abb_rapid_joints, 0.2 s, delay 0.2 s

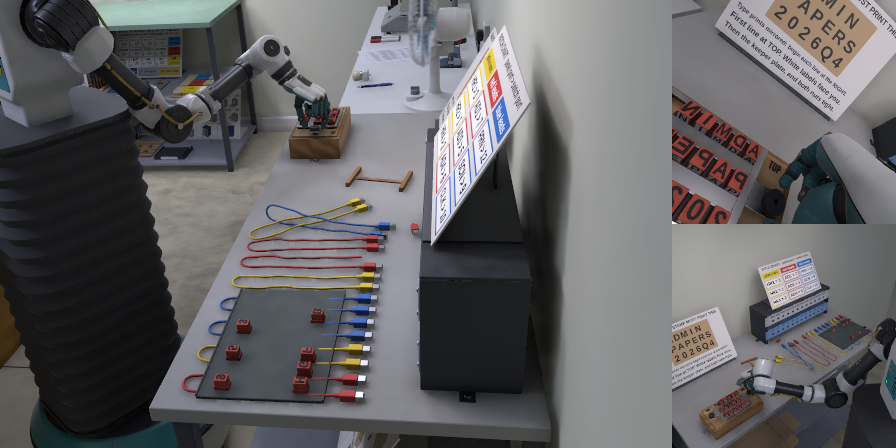R joints 30 -3 81 -32 -88 51, 559 -291 931, -1 1 -100, 57 -82 -1, 20, tips 16 23 124, 15 71 125, 6 44 71, -10 40 64, -22 40 56. Torso joints 403. Base. Camera -581 -1591 1570, 59 65 -48, 71 -70 -7
MoveAbsJ [30.4,-3.1,80.5,-32.4,-87.9,50.6], vmax, fine, tool0;
g_MoveTo 20.0;
Set_thumb [15.5,22.5,124.5];
Set_index [15.3,71.2,125.2];
Set_middle [6.4,43.7,70.8];
Set_ring [-9.7,40.2,63.8];
Set_little [-21.7,39.8,56.0];
Set_torso [402.5];
Set_base [0.0,0.0,0.0];

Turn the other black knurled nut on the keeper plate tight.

MoveAbsJ [24.6,8.7,94.1,5.5,-81.3,4.8], vmax, fine, tool0;
g_MoveTo 19.5;
Set_thumb [15.6,22.0,124.6];
Set_index [15.3,70.1,125.2];
Set_middle [6.3,43.7,73.5];
Set_ring [-9.7,41.0,65.0];
Set_little [-21.4,39.9,57.9];
Set_base [0.0,-0.1,0.0];
